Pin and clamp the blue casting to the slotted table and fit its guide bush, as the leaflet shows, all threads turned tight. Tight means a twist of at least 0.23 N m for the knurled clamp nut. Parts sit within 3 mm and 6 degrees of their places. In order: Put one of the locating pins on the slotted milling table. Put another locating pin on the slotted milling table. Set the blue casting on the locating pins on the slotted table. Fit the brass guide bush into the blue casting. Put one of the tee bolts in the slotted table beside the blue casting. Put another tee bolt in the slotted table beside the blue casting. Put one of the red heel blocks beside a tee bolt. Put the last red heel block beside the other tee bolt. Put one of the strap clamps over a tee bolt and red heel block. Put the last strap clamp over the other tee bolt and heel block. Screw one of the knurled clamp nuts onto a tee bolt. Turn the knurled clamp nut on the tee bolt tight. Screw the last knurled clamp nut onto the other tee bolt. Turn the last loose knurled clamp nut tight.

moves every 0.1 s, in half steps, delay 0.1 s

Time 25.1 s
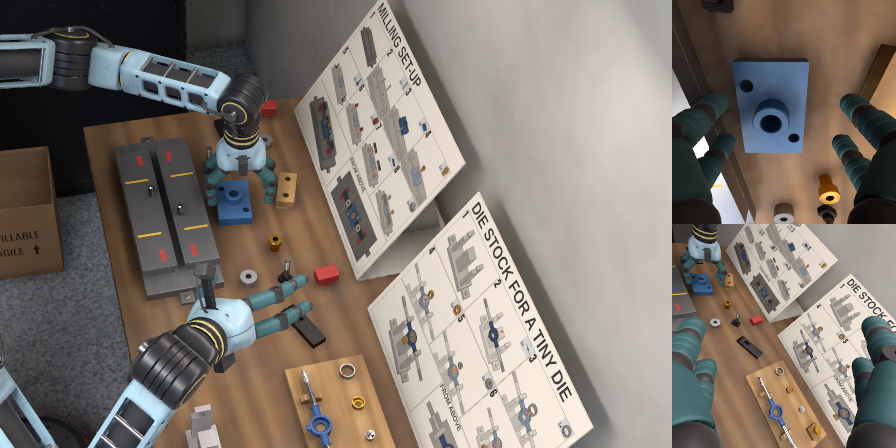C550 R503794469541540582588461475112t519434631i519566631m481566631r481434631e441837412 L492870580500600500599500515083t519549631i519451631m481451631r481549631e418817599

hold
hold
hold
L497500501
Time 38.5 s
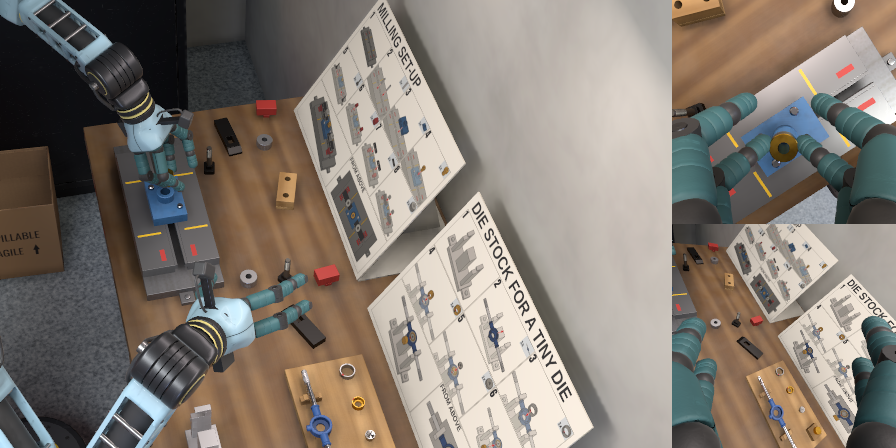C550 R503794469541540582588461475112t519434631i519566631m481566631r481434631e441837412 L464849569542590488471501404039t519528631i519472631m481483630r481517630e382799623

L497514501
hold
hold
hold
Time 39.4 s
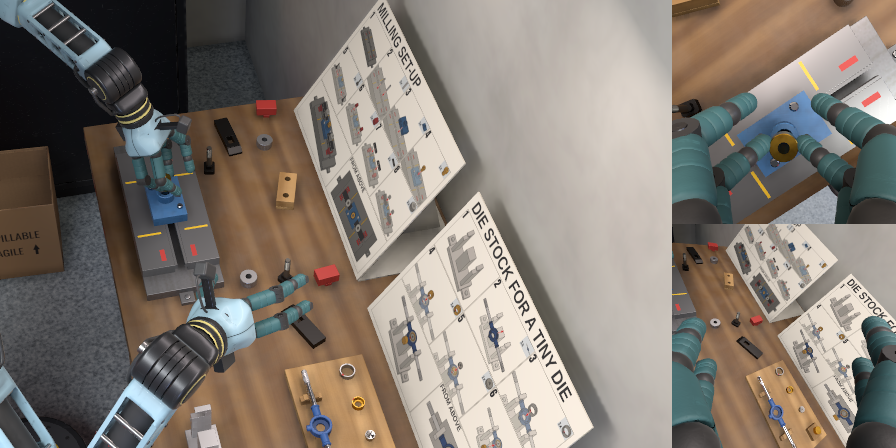C550 R503794469541540582588461475112t519434631i519566631m481566631r481434631e441837412 L464852569541590488470500404039t519528631i519472631m481483630r481517630e382799623

L498512499
L498514499
L498514499
L498512499
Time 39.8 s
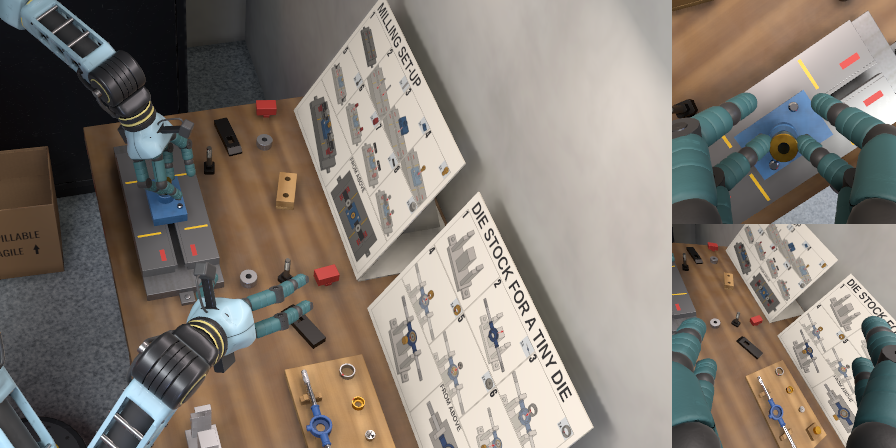C550 R503794469541540582588461475112t519434631i519566631m481566631r481434631e441837412 L464854569539591487470500405039t519528631i519472631m481483630r481517630e382800623

L498512499
L498514499
L498514499
L497510501
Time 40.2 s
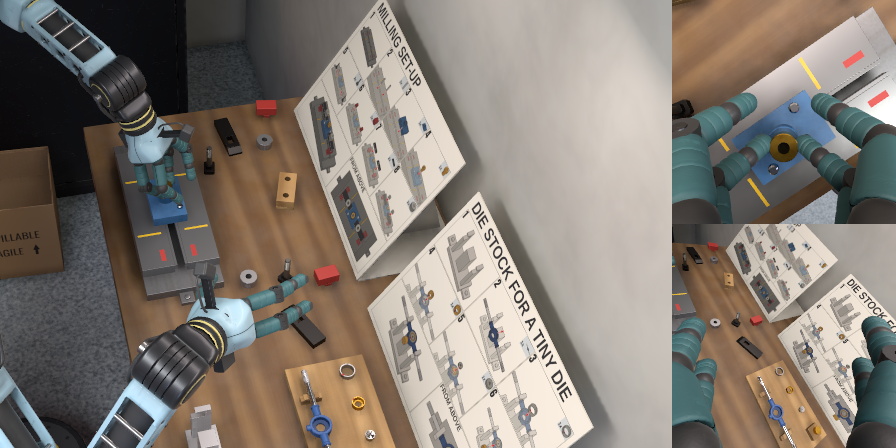C550 R503794469541540582588461475112t519434631i519566631m481566631r481434631e441837412 L464856569539591487470500405039t519528631i519472631m481483630r481517630e383801623

hold
hold
hold
Lm500492500r500508500
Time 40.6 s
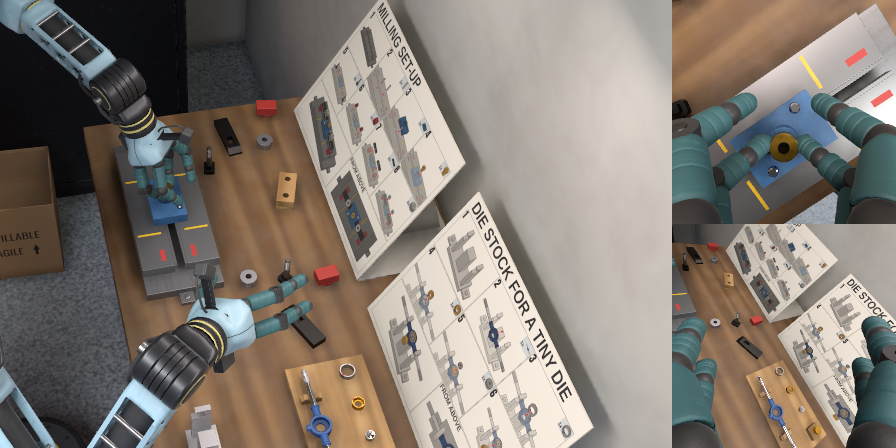C550 R503794469541540582588461475112t519434631i519566631m481566631r481434631e441837412 L464857569539591487470500405039t519528631i519472631m481483630r481517630e383801623

Lm500490500r500510500
Lm500490499r500510499
L498500499m500492500r500508500
Lm500499501r500501501
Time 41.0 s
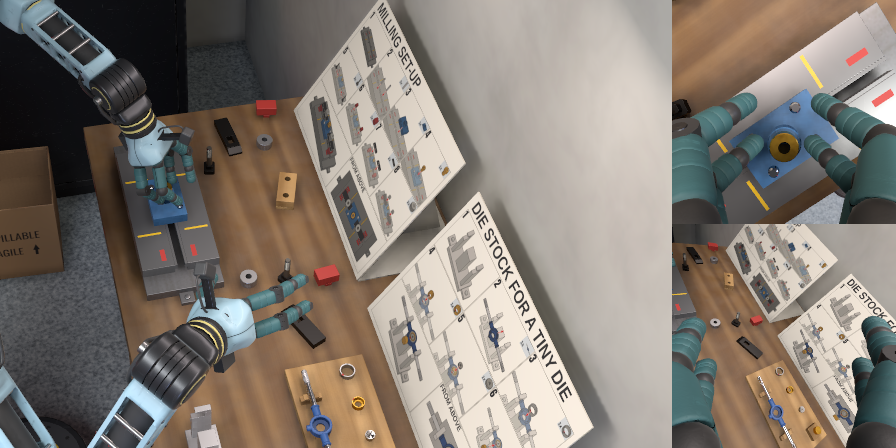C550 R503794469541540582588461475112t519434631i519566631m481566631r481434631e441837412 L464858569539591487470500405039t519528631i519472631m481474630r481526630e382801623

Lm500502501r500498501
Lr500496501
Lm500503501
hold
hold
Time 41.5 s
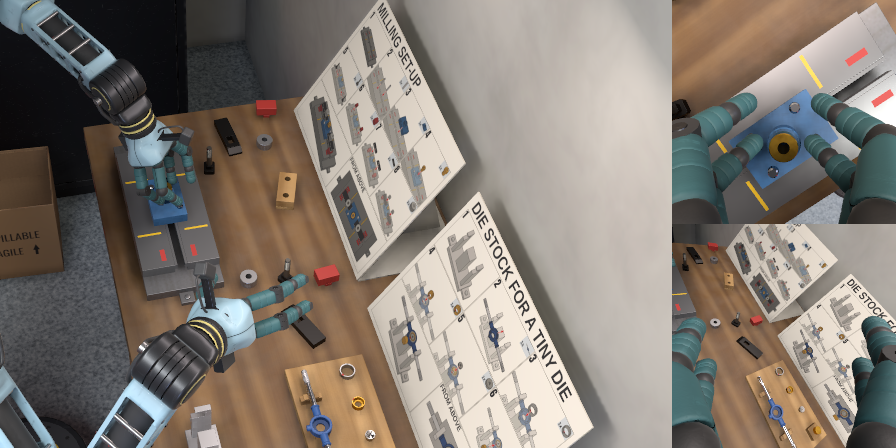C550 R503794469541540582588461475112t519434631i519566631m481566631r481434631e441837412 L464858569539591487470500405039t519528631i519472631m481475631r481524631e383801623

hold
L498476499t500497499i500504499m500504499r500497500
L502456497t500491498i500513497m500512496r500489497
L520452486t500496499i500505499m500504498r500496499
L542464471t500492498i500512497m500510497r500489497
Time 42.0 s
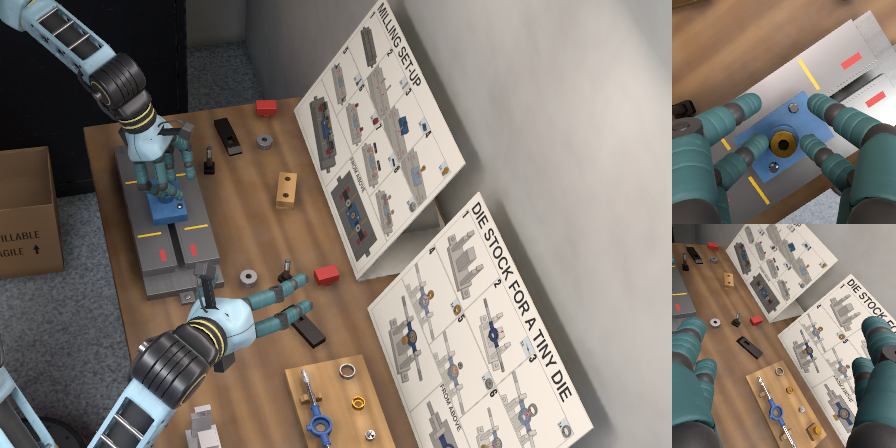C550 R503794469541540582588461475112t519434631i519566631m481566631r481434631e441837412 L465853569539591487470500405028t519523630i519478630m481482630r481519630e383801623

L572480456499502497500t500502501i500496502m500493502r500506502
L591488444t500503501r500507502
L599494438499504497500
L603496435499504497500
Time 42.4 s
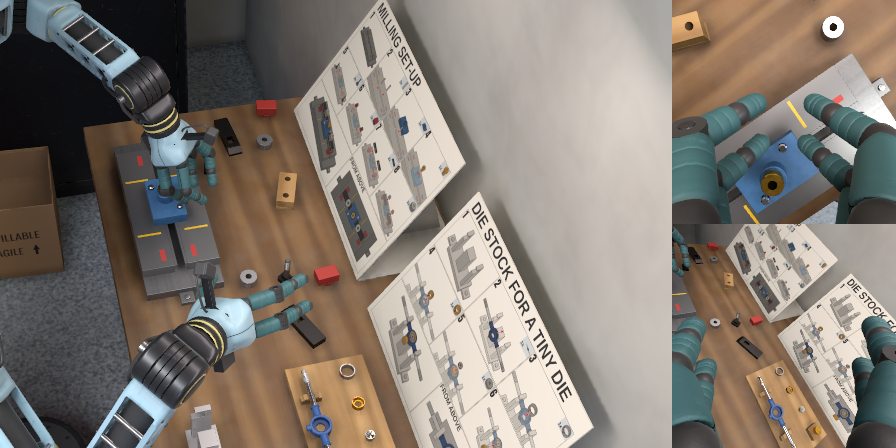C550 R503794469541540582588461475112t519434631i519566631m481566631r481434631e441837412 L477850561539591486469499405029t519523631i519478631m481479631r481521631e395804619

L603498435500506496500
L603498435i500499500
L603502435500506496500
L599504438500504496500
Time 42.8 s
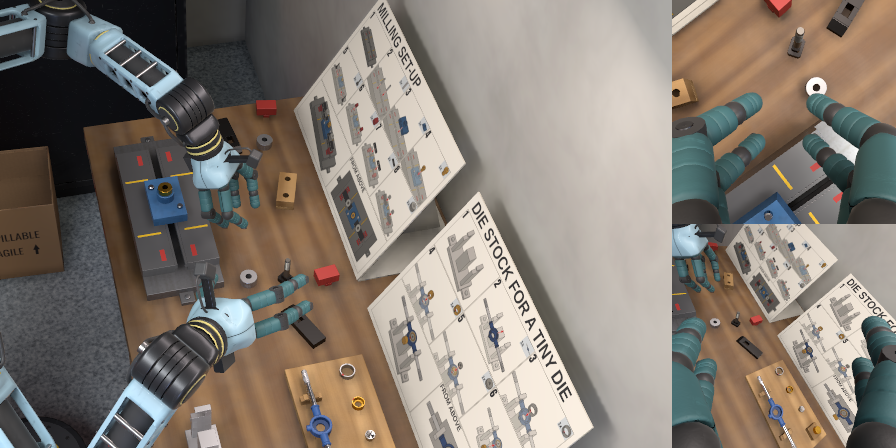C550 R503794469541540582588461475112t519434631i519566631m481566631r481434631e441837412 L495850550539591485466499406032t519524631i519476632m481477631r481524631e413807609

L588510445500504496500
L572516456
L551524472
L531528486
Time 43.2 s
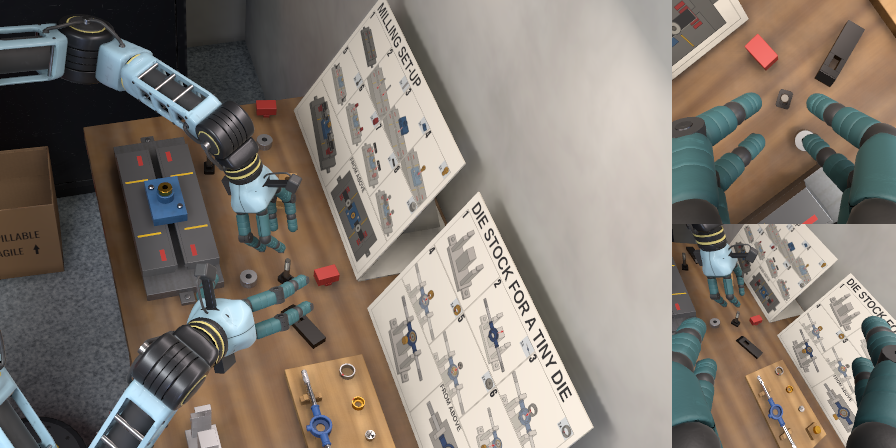C550 R503795469541540582588461475112t519434631i519566631m481566631r481434631e441837412 L510852541540590484464500407033t519524631i519476631m481476631r481524631e425807596

L515522495
hold
hold
hold
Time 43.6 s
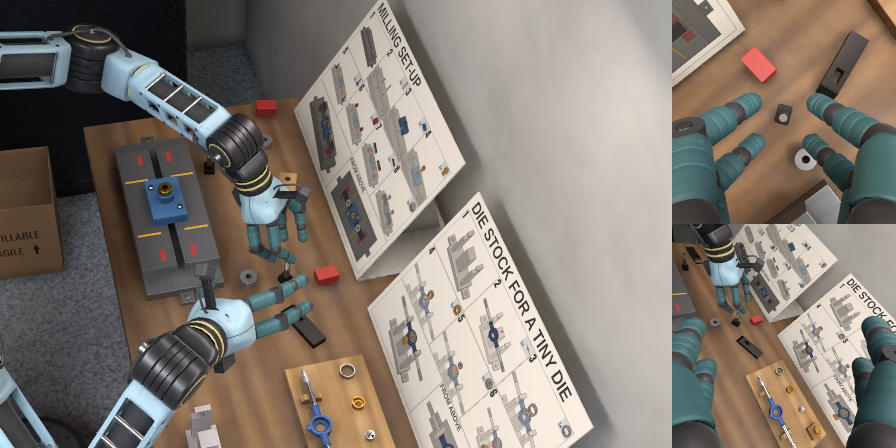C550 R503794469541540582588461475112t519434631i519566631m481566631r481434631e441837412 L513855539541590484464500407033t519524631i519476631m481476631r481524631e428808592

hold
L505518499t500497500i500506499m500505499r500495499
L512536495t500487496i500521493m500520493r500480493
L518550492t500495499i500508498m500508498r500492498
L520552493501502498500t500485495i500522491m500522491r500478491
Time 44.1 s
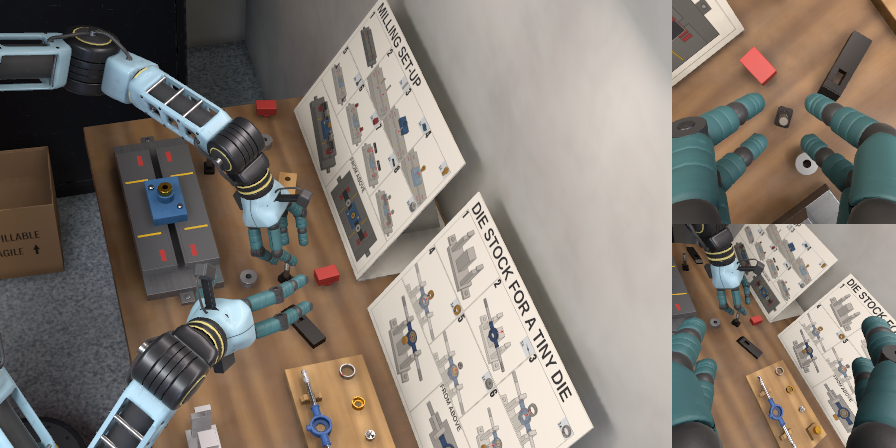C550 R503794469541540582588461475112t519434631i519566631m481566631r481434631e441837412 L514858539541590484464500407024t519521630i519481630m481481630r481519630e428809591

L517544494t500504502i500492503m500492503r500508503
L509532496
L504516498
L500506500498500499500
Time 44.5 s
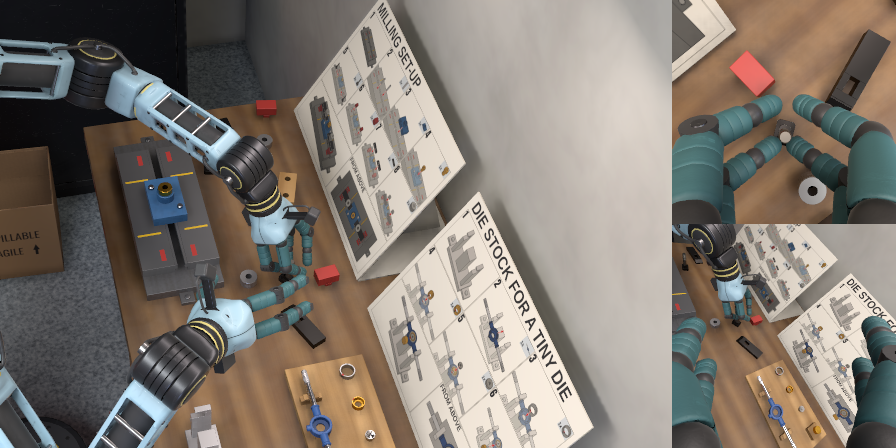C550 R503794469541540582588461475112t519434631i519566631m481566631r481434631e441837412 L517866538541590484463500407013t519516630i519487629m481487629r481513629e430812587

hold
hold
hold
Lm500508500r500492500
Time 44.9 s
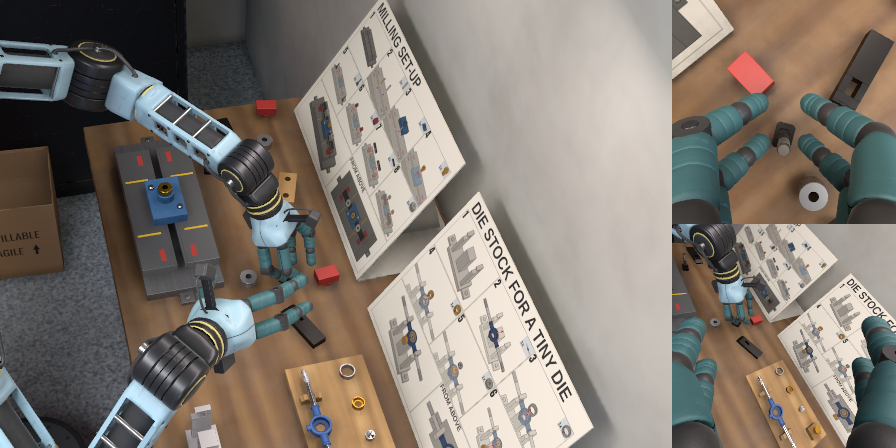C550 R503794469541540582588461475112t519434631i519566631m481566631r481434631e441837412 L518867538541590484463500407023t519520631i519481631m481481631r481520631e430812586

Lm500517494r500483494
hold
Lm500516493r500484493
Lm500516492r500484492
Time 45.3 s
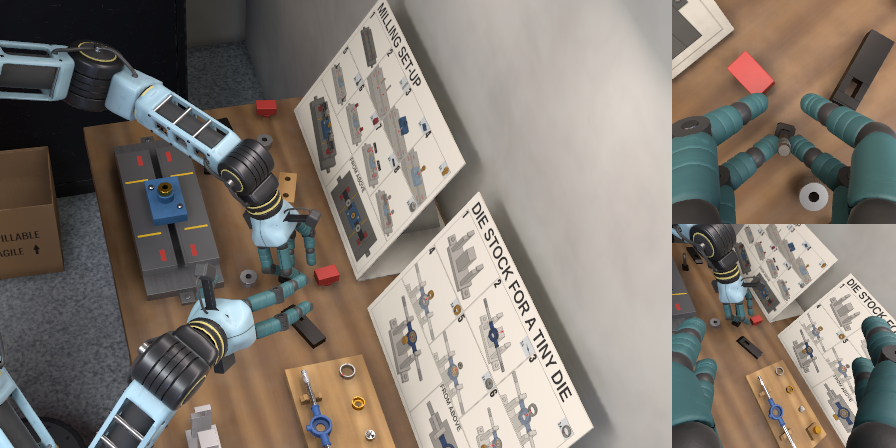C550 R503794469541540582588461475112t519434631i519566631m481566631r481434631e441837412 L518867538541590484463500407023t519520631i519481631m481489629r481511629e430812586

hold
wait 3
L497484501
L497468501
L491446499500506500500
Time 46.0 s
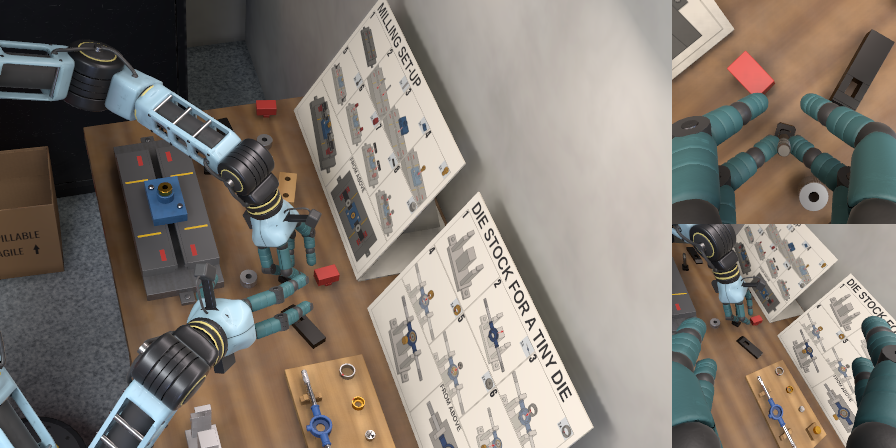C550 R503794469541540582588461475112t519434631i519566631m481566631r481434631e441837412 L518867538541590484463500407023t519520631i519481631m481490629r481510629e430812586

L479430497502514501500
L454426492501524503500
L427430485502532504500
L403446480501540503500
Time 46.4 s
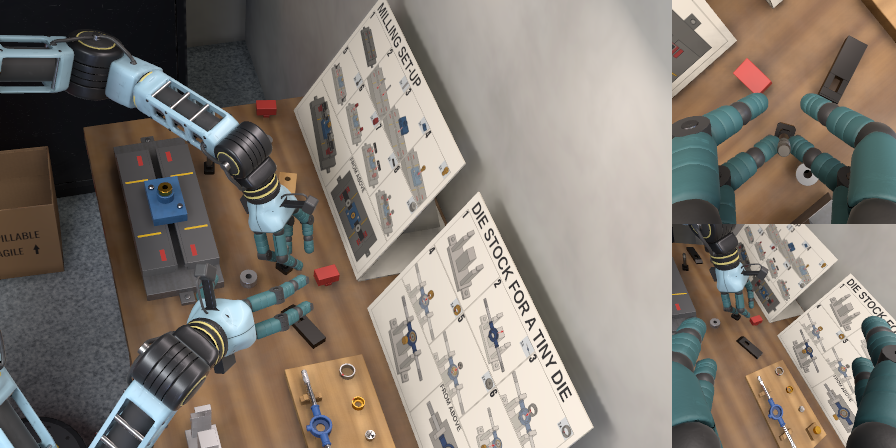C550 R503794469541540582588461475112t519434631i519566631m481566631r481434631e441837412 L515856537540590482457500410023t519520631i519480631m481490629r481510629e429808590

L388464478501546503500
L380484476501550503500
L376500474499550502500
L378516475499548502500
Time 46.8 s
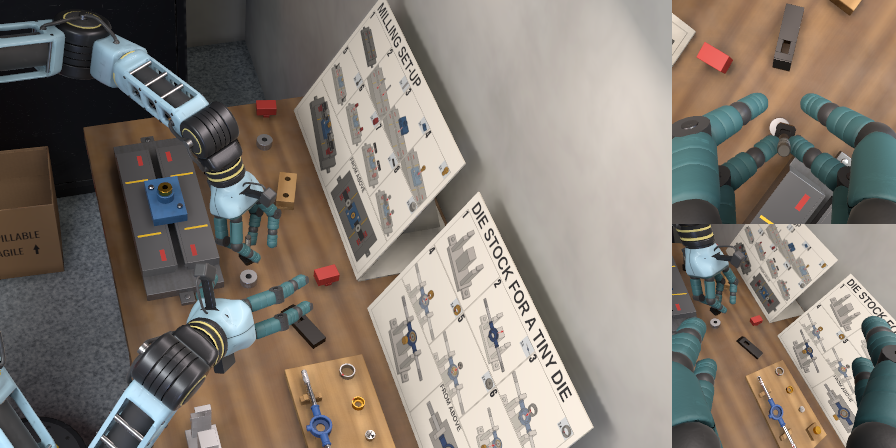C550 R503794469541540582588461475112t519434631i519566631m481566631r481434631e441837412 L498849533534590473436501423023t519520631i519480631m481490629r481510629e423807599

L384528476497544501500
L407544480497536501500
L435556485497526501500
L463558492
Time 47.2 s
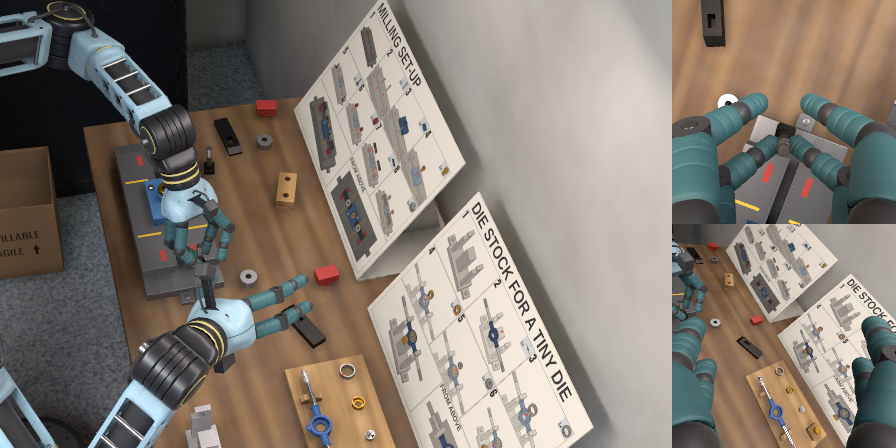C550 R503794469541540582588461475112t519434631i519566631m481566631r481434631e441837412 L479853529527590465419501442023t519520631i519480631m481490629r481510629e415809606

L483550497499508502500
L493534500
L495522501
L496510507
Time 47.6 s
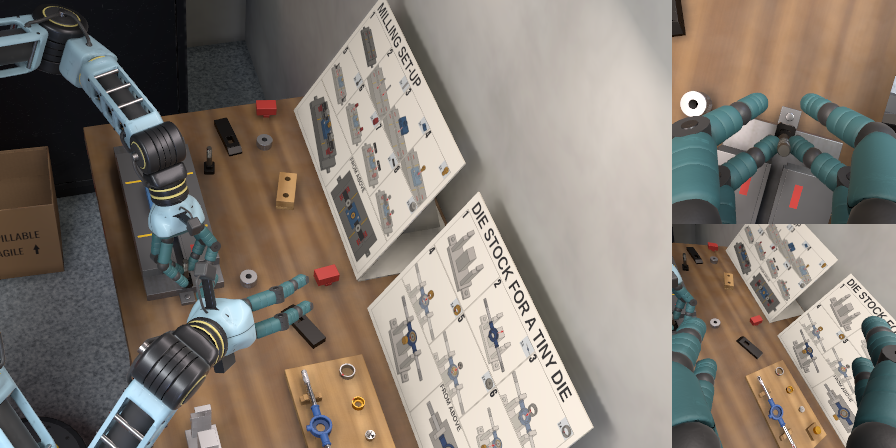C550 R503794469541540582588461475112t519434631i519566631m481566631r481434631e441837412 L474862528523590463415500447023t519520631i519480631m481490629r481510629e412813607

L495504513
hold
hold
hold
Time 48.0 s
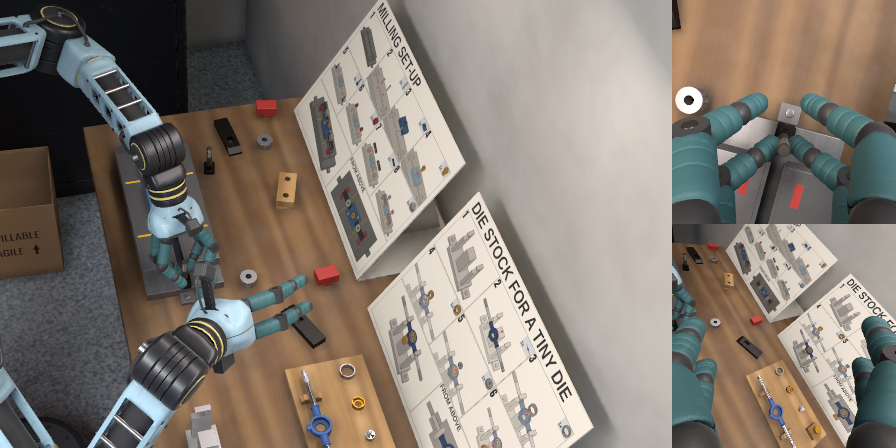C550 R503794469541540582588461475112t519434631i519566631m481566631r481434631e441837412 L474863529523590463415500447023t519520631i519480631m481490628r481510629e411813607

hold
L498500503500498500500
L496500507500496500500
L495500513
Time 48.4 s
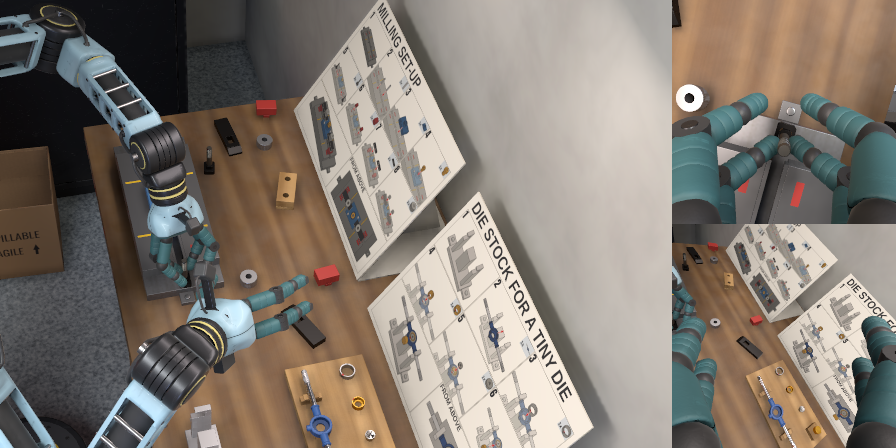C550 R503794469541540582588461475112t519434631i519566631m481566631r481434631e441837412 L474863530523590463415500447023t519520631i519480631m481490628r481510629e411813608

L493502517
L492502518
L492502518
L493500517
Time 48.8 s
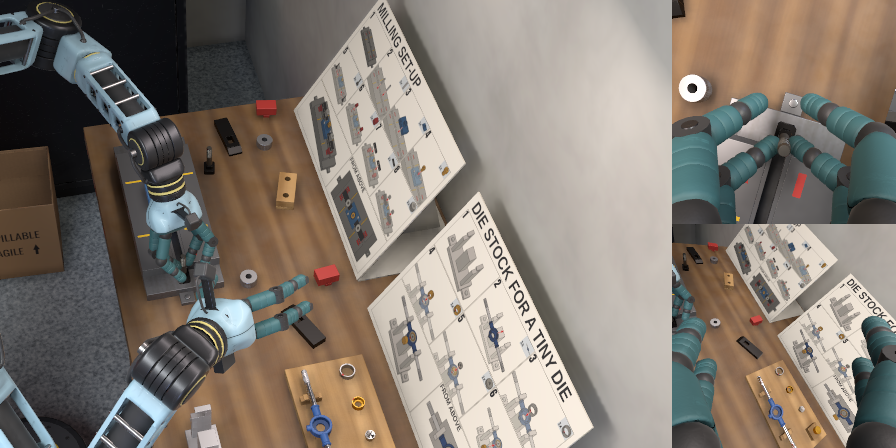C550 R503794469541540582588461475112t519434631i519566631m481566631r481434631e441837412 L473863532524590463416500446023t519520631i519480631m481490628r481510629e409813609

L494502515
L495502513
L494502510
L496502507
